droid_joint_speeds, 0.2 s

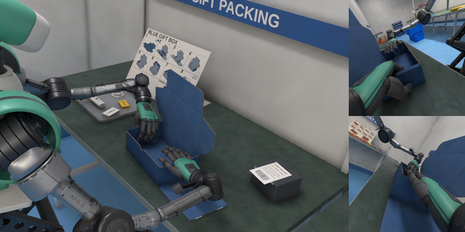R joints 36 24 -20 67 99 -83 -77, 510 -108 17, -9 54 -84, 14 84 52, 30, tips 55 104 75, 27 143 96, 4 153 102, -18 145 98, -40 122 85. L joints 53 20 -27 54 84 -101 -69, 512 135 36, -34 -19 -92, -1 98 -20, 5, tips 15 -38 122, 21 -58 124, 4 -58 123, -12 -66 121, -28 -62 109. Torso joints 250. Base. Camera -34 -927 817, 48 73 -49, 85 -52 6

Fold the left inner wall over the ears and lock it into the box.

[0.02, -0.01, -0.01, -0.04, 0.00, -0.01, -0.01, 0.67, 0.000, 0.000, 0.000, 0.000, 0.000, 0.000, 0.000, 0.000, 0.000, 0.000, 0.000, 0.000, 0.000, 0.000, 0.000, 0.03, -0.07, -0.04, -0.24, -0.03, 0.03, -0.17, 1.00, 0.002, -0.013, -0.006, -0.004, 0.005, -0.005, 0.000, 0.000, 0.000, 0.000, 0.000, 0.000, 0.000, 0.000, 0.000, -0.001, 0.000, 0.000, 0.00]
